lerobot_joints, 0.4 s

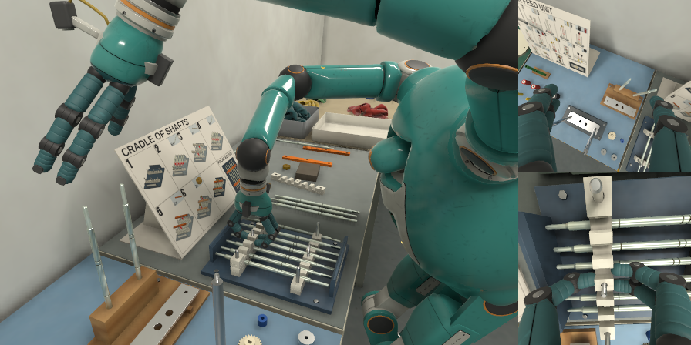R joints 111 19 -96 77 97 -70 -84, 461 82 35, 0 -2 -100, -96 28 0, 16, tips 0 -18 129, 12 16 130, -12 16 130. L joints 147 83 -114 80 -78 74 -63, 613 406 410, 51 10 -86, 10 -99 -5, 126, tips 0 75 146, 12 -74 146, -12 -74 146. Torso joints 439. Base. Camera 377 760 554, 9 -90 -43, -99 -11 1
{"right_j1.pos": 110.8, "right_j2.pos": 19.0, "right_j3.pos": -95.6, "right_j4.pos": 77.3, "right_j5.pos": 96.9, "right_j6.pos": -70.4, "right_j7.pos": -83.9, "right_grip.pos": 13, "right_thumb_x.pos": 0.0, "right_thumb_y.pos": -17.6, "right_thumb_z.pos": 128.9, "right_index_x.pos": 11.5, "right_index_y.pos": 15.8, "right_index_z.pos": 129.7, "right_middle_x.pos": -11.5, "right_middle_y.pos": 15.8, "right_middle_z.pos": 129.7, "left_j1.pos": 147.0, "left_j2.pos": 82.8, "left_j3.pos": -113.5, "left_j4.pos": 79.5, "left_j5.pos": -77.7, "left_j6.pos": 73.5, "left_j7.pos": -62.8, "left_grip.pos": 100, "left_thumb_x.pos": 0.0, "left_thumb_y.pos": 75.3, "left_thumb_z.pos": 145.5, "left_index_x.pos": 11.5, "left_index_y.pos": -73.9, "left_index_z.pos": 146.2, "left_middle_x.pos": -11.5, "left_middle_y.pos": -73.9, "left_middle_z.pos": 146.4, "t1.pos": 439.0, "forward.pos": 0.0, "left.pos": 0.0, "turn_left.pos": 0.0}

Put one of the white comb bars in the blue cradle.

{"right_j1.pos": 110.7, "right_j2.pos": 19.0, "right_j3.pos": -95.6, "right_j4.pos": 77.3, "right_j5.pos": 96.9, "right_j6.pos": -70.4, "right_j7.pos": -83.9, "right_grip.pos": 19, "right_thumb_x.pos": 0.0, "right_thumb_y.pos": -22.1, "right_thumb_z.pos": 129.5, "right_index_x.pos": 11.5, "right_index_y.pos": 20.5, "right_index_z.pos": 130.1, "right_middle_x.pos": -11.5, "right_middle_y.pos": 20.5, "right_middle_z.pos": 130.2, "left_j1.pos": 147.0, "left_j2.pos": 82.8, "left_j3.pos": -113.5, "left_j4.pos": 79.5, "left_j5.pos": -77.7, "left_j6.pos": 73.6, "left_j7.pos": -62.8, "left_grip.pos": 100, "left_thumb_x.pos": 0.0, "left_thumb_y.pos": 74.7, "left_thumb_z.pos": 145.5, "left_index_x.pos": 11.5, "left_index_y.pos": -73.8, "left_index_z.pos": 146.3, "left_middle_x.pos": -11.5, "left_middle_y.pos": -73.8, "left_middle_z.pos": 146.5, "t1.pos": 438.9, "forward.pos": -0.2, "left.pos": 0.2, "turn_left.pos": 0.0}
